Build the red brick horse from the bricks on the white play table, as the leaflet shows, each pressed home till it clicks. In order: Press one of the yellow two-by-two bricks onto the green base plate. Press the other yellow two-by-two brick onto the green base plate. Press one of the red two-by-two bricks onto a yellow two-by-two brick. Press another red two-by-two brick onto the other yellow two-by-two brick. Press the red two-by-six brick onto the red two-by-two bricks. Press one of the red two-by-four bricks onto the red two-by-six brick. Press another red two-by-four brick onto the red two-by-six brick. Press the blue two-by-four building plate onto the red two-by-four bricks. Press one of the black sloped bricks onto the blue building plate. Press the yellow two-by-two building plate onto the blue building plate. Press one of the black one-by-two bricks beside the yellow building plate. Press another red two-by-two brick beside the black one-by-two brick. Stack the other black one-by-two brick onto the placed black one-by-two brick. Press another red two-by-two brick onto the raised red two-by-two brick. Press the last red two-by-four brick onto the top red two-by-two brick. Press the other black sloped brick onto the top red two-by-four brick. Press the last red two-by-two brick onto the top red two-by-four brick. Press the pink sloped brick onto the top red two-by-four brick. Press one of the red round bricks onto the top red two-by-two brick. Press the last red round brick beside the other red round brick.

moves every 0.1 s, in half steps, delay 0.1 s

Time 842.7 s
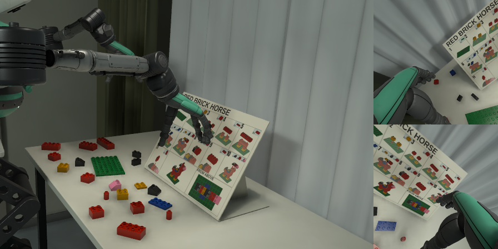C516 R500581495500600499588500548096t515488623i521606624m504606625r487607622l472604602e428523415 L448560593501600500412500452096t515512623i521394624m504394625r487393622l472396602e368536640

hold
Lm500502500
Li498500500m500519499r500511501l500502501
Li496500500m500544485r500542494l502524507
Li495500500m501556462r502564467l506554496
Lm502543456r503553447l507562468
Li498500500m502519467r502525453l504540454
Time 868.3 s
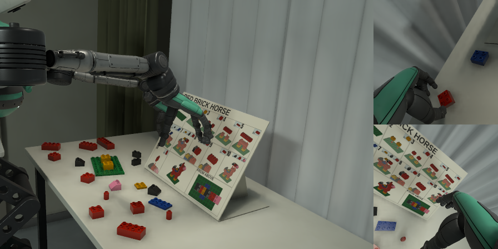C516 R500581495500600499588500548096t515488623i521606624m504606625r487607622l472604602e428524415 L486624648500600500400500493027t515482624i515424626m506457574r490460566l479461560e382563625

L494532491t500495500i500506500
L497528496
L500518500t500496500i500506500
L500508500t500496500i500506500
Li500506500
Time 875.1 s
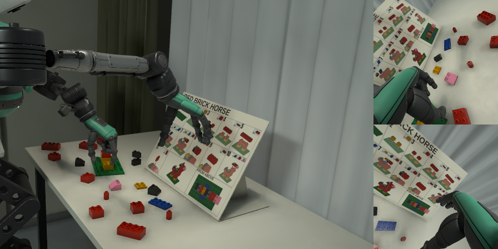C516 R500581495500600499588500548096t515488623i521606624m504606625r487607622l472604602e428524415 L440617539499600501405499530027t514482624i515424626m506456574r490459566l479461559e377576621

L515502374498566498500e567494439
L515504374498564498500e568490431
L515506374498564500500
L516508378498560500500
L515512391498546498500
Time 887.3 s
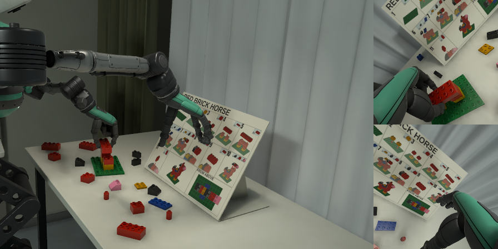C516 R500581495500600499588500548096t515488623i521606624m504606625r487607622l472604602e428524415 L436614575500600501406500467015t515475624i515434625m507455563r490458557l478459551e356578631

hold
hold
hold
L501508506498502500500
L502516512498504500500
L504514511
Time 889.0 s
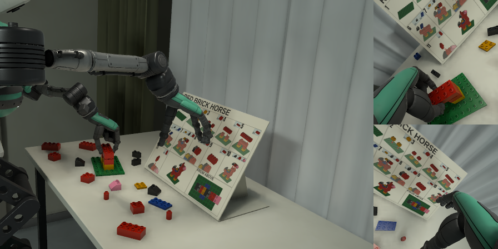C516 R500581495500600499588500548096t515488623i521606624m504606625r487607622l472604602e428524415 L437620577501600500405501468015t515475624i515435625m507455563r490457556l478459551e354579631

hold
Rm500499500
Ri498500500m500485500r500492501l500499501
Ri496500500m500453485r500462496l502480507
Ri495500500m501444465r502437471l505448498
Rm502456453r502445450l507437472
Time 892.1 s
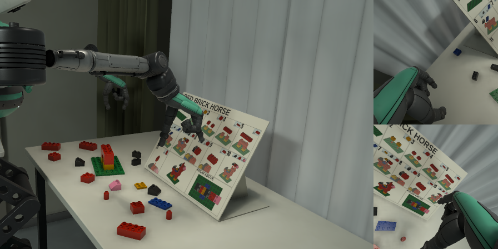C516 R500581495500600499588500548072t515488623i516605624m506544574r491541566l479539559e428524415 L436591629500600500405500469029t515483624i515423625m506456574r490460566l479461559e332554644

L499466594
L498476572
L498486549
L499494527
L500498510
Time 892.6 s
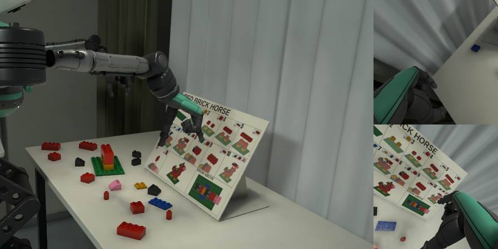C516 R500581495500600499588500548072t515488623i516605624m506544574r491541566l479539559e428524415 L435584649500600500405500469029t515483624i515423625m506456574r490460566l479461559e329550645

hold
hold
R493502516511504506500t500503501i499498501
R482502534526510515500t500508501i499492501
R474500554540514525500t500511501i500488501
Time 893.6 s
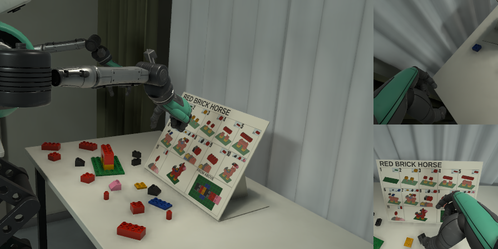C516 R489578519471578555594513531043t515507624i515587625m506544574r491541566l479539559e430532415 L436584650500600500405500469029t515483624i515423625m506456574r490460566l479461559e329550645

R474452575562524557500t500505500i500494500
R479448569559522560500t501518498i502483498m500500497r499500498l500500498
R484446562555520560500t500501500i500498500m500499500r499500500l499500500
R489444557553518563500t500502500i500496500m500500501l500500501
R494444552550518565500t500494501i499506501r500500501l500500501
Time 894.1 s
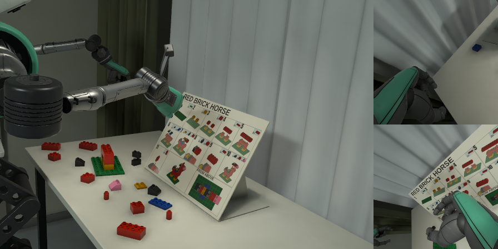C516 R483562540461517591584548527020t516522624i516571625m506543573r490540565l478539559e434544418 L436584650500600500405500469029t515483624i515423625m506456574r490460566l479461559e329550645

R497448547548516568500
R500452543546514568500t500498500
R504454538543512569500
R507460535541510571500
R509466535539510574500
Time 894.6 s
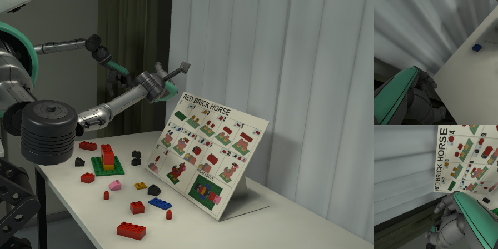C516 R484546552483458589548576545027t515518624i515576625m506544575r490540566l478539560e438558424 L436584650500600500405500469029t515483624i515423625m506456574r490460566l479461559e329550645

R511474534535508574500
R511480533533504575500
R511488533530502576500
R509496535528502576500
R504502538526502576500
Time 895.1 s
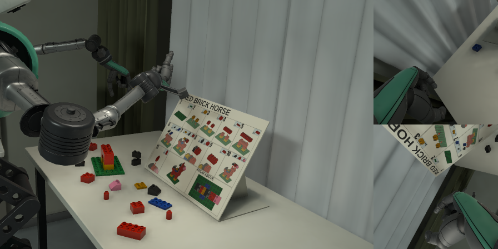C516 R489540561528435571497573568027t515518624i515576625m506544575r490540566l478539560e444560432 L436584650500600500405500469029t515483624i515423625m506456574r490460566l479461559e329550645

R500510539522500577500
R496518540518498578500
R492526542515498576500
R484530544513498575500
R477534546511498575500
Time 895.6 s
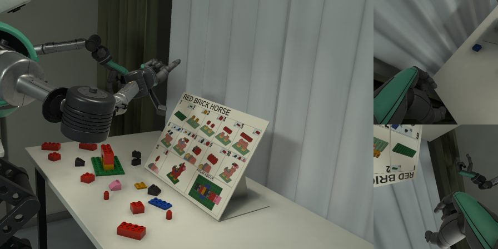C516 R489546573571463559452536580027t515518624i515576625m506544575r490540566l478539560e453552442 L436584650500600500405500469029t515483624i515423625m506456574r490460566l479461559e329550645

R469540547507498576500
R462544546503498575500
R456546544501498573500
R447548541498498572500
R440550539494500571500
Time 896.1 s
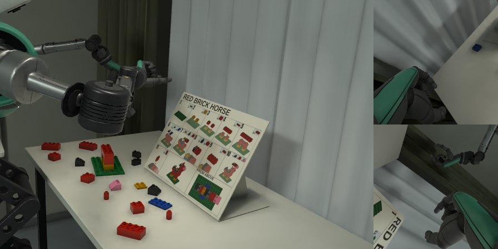C516 R480558584580509559441497580027t515518624i515576625m506544575r490540566l478539560e458551451 L436584650500600500405500469029t515483624i515423625m506456574r490460566l479461559e329550645

R434550536490502569500
R427552531487502568500
R423554524484502564500
R420554516480504561500
R416552511475506560500
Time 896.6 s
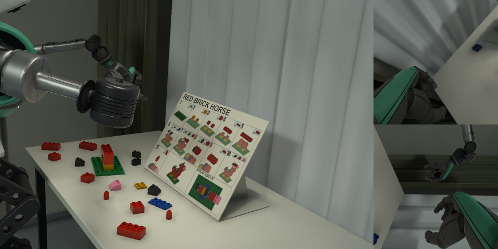C516 R461575592559561553453472584027t515518624i515576625m506544575r490540566l478539560e461551463 L436584650500600500405500469029t515483624i515423625m506456574r490460566l479461559e329550645

R413550503471508559500
R411550495468510555500
R412550487465512550500e501502545
R414548481464512546500e500502543
R422540475463514540500
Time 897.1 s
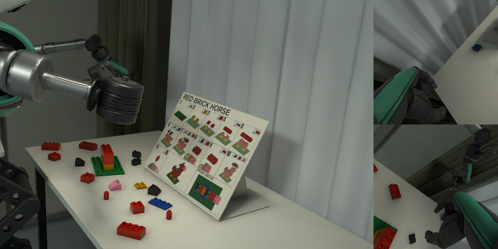C516 R436590590522594527475479595027t515518624i515576625m506544575r490540566l478539560e462552475 L436584650500600500405500469029t515483624i515423625m506456574r490460566l479461559e329550645

R433536471464512532500
R450526475472510522500
R463518481481508516500
R481508487489504508500
hold
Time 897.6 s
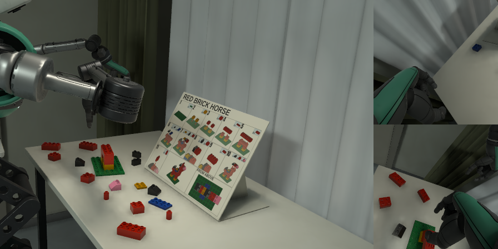C516 R420598583500600501488499599027t515518624i515576625m506544575r490540566l478539560e462554482 L436584650500600500405500469029t515483624i515423625m506456574r490460566l479461559e329550645

R500500500498500500500
hold
R498496502
R493488506
R480482512
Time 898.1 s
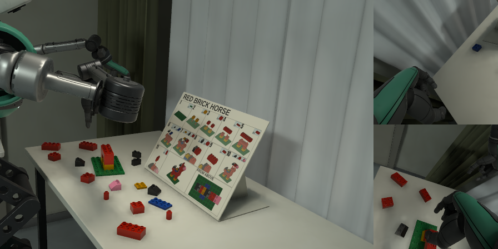C516 R420597584500600500488500599027t515518624i515576625m506544575r490540566l478539560e462554484 L436584650500600500405500469029t515483624i515423625m506456574r490460566l479461559e329550645

R455496530
R432514548
R416532558e471518589
R410540561e461522591
R408548561e453528589
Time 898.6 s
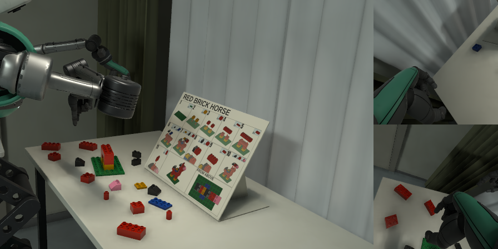C516 R404601594500600499488501599027t515518624i515576625m506544575r490540566l478539560e458556498 L436584650500600500405500468029t515483624i515423625m506456574r490460566l479461559e329550645

R410552561e444532585
R412554561e435544574
R416554558e424562560
R428554549e422570540
R444550538e429568523
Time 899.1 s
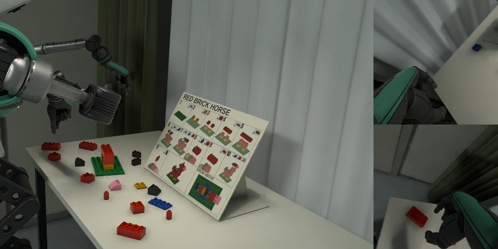C516 R379616612500600499488501599027t515518624i515576625m506544575r490540566l478539560e437570522 L436584650500600500405500469029t515483624i515423625m506456574r490460566l479461559e329550645

R466542523e448556506
R486532511e471534498
R496516503
hold
hold
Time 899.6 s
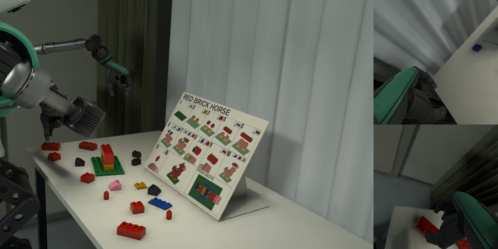C516 R374623615500600500488501599027t515518624i515576625m506544575r490540566l478539560e430577523 L436584650500600500405500469029t515483624i515423625m506456574r490460566l479461559e329550645

R500500500
R500502500500502502500
R502506498500508502500
R505512493502516500500
R505516493502520500500e487526486
R505516493500518500500e478534484
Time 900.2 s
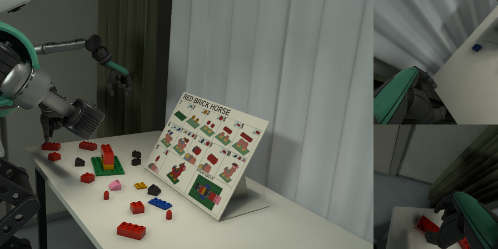C516 R375625614500600500494500600027t515518624i515576625m506544575r490540566l478539560e429579522 L436584650500600500405500469029t515483624i515423625m506456574r490460566l479461559e329550645

R501516496500510500500e483526487
R500520498
R500524500
R502524500
R500516500
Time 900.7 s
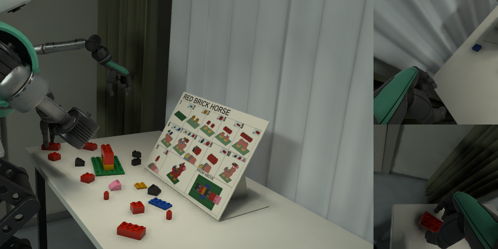C516 R375630613500600501502499600027t515518624i515576625m506544575r490540566l478539560e426585519 L436584650500600500405500469029t515483624i515423625m506456574r490460566l479461559e329550645

hold
hold
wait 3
R500502500
R500506500
R500508500
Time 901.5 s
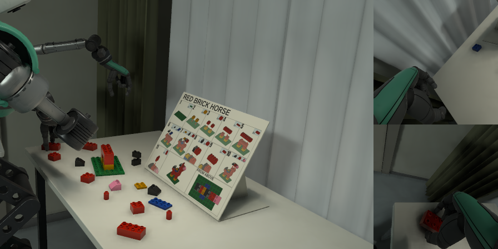C516 R375632613500600501502499600027t515518624i515576625m506544575r490540566l478539560e425585519 L436584650500600500405500469029t515483624i515423625m506456574r490460566l479461559e329550645

R500500500
Rt500501500
hold
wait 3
R499496494t500502500i500498500
R498494492t500505500i500495500
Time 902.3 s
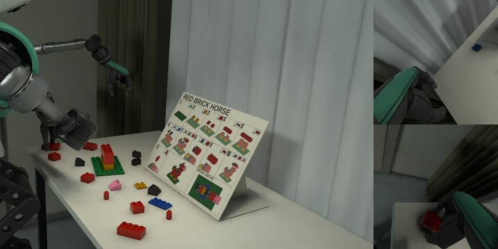C516 R375632613500600501502500600027t515518624i515576625m506544575r490540566l478539560e425585519 L436584650500600500405500469029t515483624i515423625m506456574r490460566l479461559e329550645

R497496495
Rt500504500i500495500
Rt500504500i500495500
Ri500495500
Rt500504500i500495500
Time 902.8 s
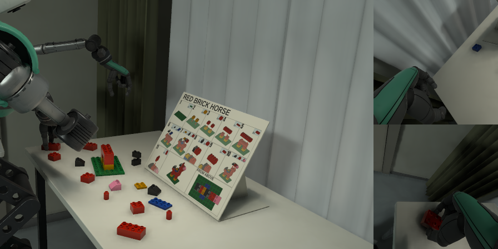C516 R375632612500600500502500600017t515524624i515568626m506544575r490540566l478539560e425586519 L436584650500600500405500469029t515483624i515423625m506456574r490460566l479461559e329550645

Rt500503499i500496499m500500499
Rt500511498i501489497m500500497r500500498l500500498
Rt501519495i502482494r500500497l501500497
R502496500t502521494i503480493m500500497
R507484494t502522493i503479493m500500497r500500497l501501497
R518468488498504500500m500500497r500500497
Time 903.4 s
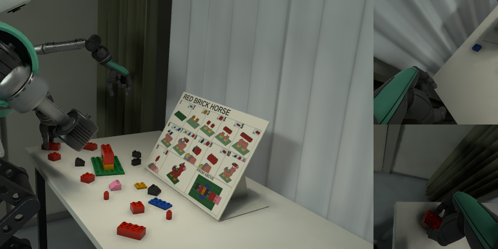C516 R375631612500600501502499600014t515526624i515566625m506544571r490540563l479539557e425586519 L436584650500600500405500469029t515483624i515423625m506456574r490460566l479461559e329550645

R541456471498516500500t502521494m500500497l501501498
R567450456500528500500m500500497r500500497l500500498
R583450446500546500500
R588454441500560500500m500500497r500501497l500500498e530504457
R590460441500566500500e525504460
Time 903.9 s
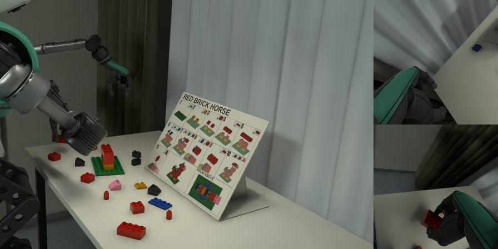C516 R390619602499600501529500596014t515526624i515566625m506544567r490540559l479540554e433586511 L436584650500600500405500469029t515483624i515423625m506456574r490460566l479461559e329550645

R592462441500566498500m500500497r500501498l500501498e519504463
R592466441500568498500e514506467
R594468438500568500500m500501498r500501498e512504471
R594468438500568500500
R594472440498564498500
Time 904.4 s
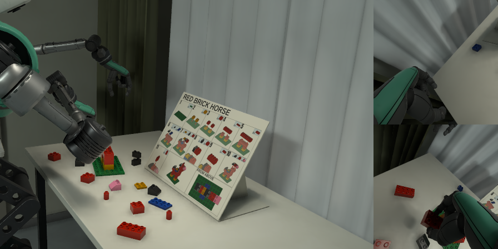C516 R415610586499600503579499562015t515526624i515566625m506545563r490542557l478541551e438587500 L436584650500600500405500469029t515483624i515423625m506456574r490460566l479461559e329550645

R587480444498552498500
R574490450500538498500e520492465
R554502465500522498500e520488467
R534508479
R516508491
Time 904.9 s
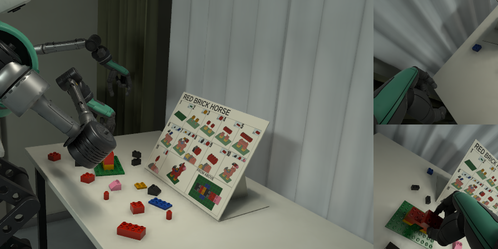C516 R435607573501600502595498530015t515526624i515566625m506545563r490542556l478541551e443586490 L436584650500600500405500469029t515483624i515423625m506456574r490460566l479461559e329550645

hold
hold
hold
R509524494498498500500
R518546490496498501500
R516538491
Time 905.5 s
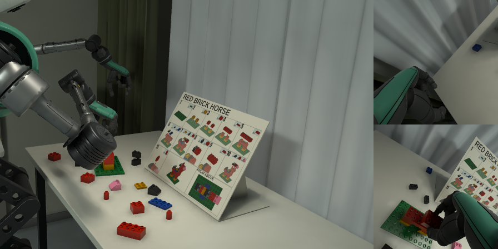C516 R436609573501600502595499531015t515526624i515566625m506545563r490542556l478541551e443586488 L435584650500600500405500469029t515483624i515423625m506456574r490460566l479461559e329550645

R507518494498500500500
R504508497
R502506498
R502504498t501521494r499501499l500501499
hold
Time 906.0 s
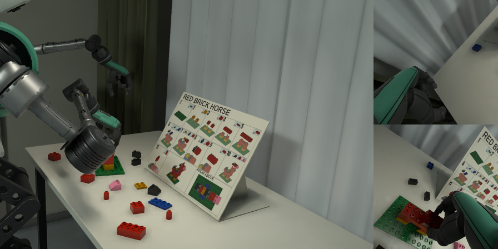C516 R439615571501600500595499531015t515526624i515566625m506545563r490542556l478541551e443587485 L435584650500600500405500469029t515483624i515423625m506456574r490460566l479461559e329550645

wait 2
R500504500t501527491i504475491
R500508500t502528490i505473490
R500512498
R500518498
R498524500
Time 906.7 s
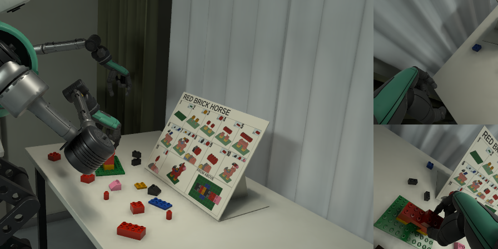C516 R439616571501600500595499531014t516527624i518567625m506545563r490543555l478542550e442588484 L435584649500600500405500469029t515483624i515423625m506456574r490460566l479461559e329550645

R498528500
R498526500
hold
hold
hold
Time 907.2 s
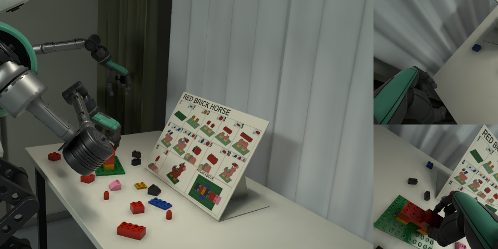C516 R439617571501600501595498530014t516527623i519567625m506545563r490543555l478542550e442588484 L435584649500600500405500469029t515483624i515423625m506456574r490460566l479461559e329550645

R498512500t501514497i500485496
R498500498t500501500i500500501
R498500500498498502500t500499500i500501500
Rt500499500i501501500
Rt500498499i501501499
R498498498t500498500i501502500
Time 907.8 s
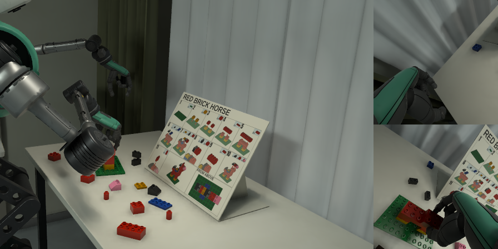C516 R439616571500600500595500531017t517525624i518569626m506545563r490543555l478542550e442588485 L436584650500600500405500469029t515483624i515423625m506456574r490460566l479461559e329550645

R500492500t499492500i499507500m500499504r500499504l501499503
R500484502t499493501i497508500m500500506l500499503e507492507
R495476507i497505500m500500506r500498507l501498506e507490515
R489472516500498500500m500500506r500499504l500499503
R476476544500488500500i499500500m500499505r500500502
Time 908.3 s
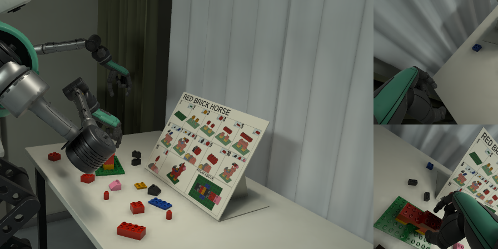C516 R438613572500600500595500531028t516517624i517577626m506545568r490541560l478541554e443587486 L436584650500600500405500469029t515483624i515423625m506456574r490460566l479461559e329550645

R461482571500476500500i499500500m500499504r500500502l501499503
R451490591500460500500
R445500601500446500500t499501500i499499500m500500501r500499504l501499503e492480563
R443508603500440500500r500500502e493478558
R443514603500440502500r500500502l500500501e487480556
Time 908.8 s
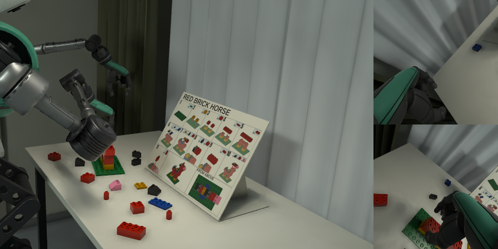C516 R428610591500600499583500556028t515517624i515577626m506543574r490541564l479539558e441584501 L436584650500600500405500468029t515483624i515423625m506456574r490460566l479461559e329550645

R445522601502440502500e482480553
R446530595502442502500e494464552
R456542576502454502500e503456544
R472550553502468502500e498472531
R488544529502484502500e493494514
